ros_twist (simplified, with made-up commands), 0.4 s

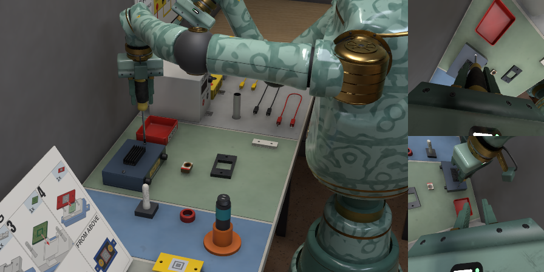R 534 -91 280, 49 48 -72, 84 -6 54, 28. L 575 30 175, 0 0 -100, -92 -39 0, 32. Base. Camera 55 1294 900, 23 -82 -52, -96 -27 1

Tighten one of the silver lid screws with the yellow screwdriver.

right_twist: {linear: {x: 0.000, y: 0.000, z: 0.000}, angular: {x: 0.00, y: 0.00, z: 0.00}}
right_gripper: {position: 0.028}
left_twist: {linear: {x: -0.003, y: -0.003, z: 0.000}, angular: {x: 0.01, y: 0.00, z: -0.43}}
left_gripper: {position: 0.000}
cmd_vel: {linear: {x: 0.000, y: 0.000}, angular: {z: 0.000}}
